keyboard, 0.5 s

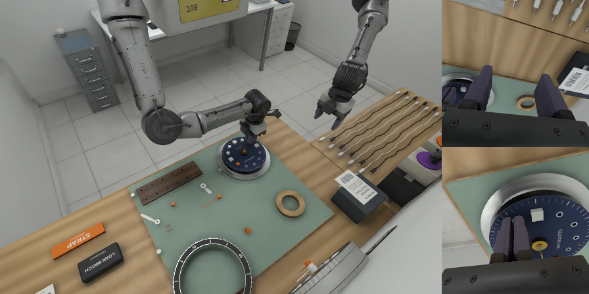R 130 684 620, 0 100 -1, 55 0 -83, 3. L 384 565 604, 0 100 1, 63 0 -78, 60. Base. Camera 756, 1 77 64, 100 -2 0

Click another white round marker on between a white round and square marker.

R> f9 z3
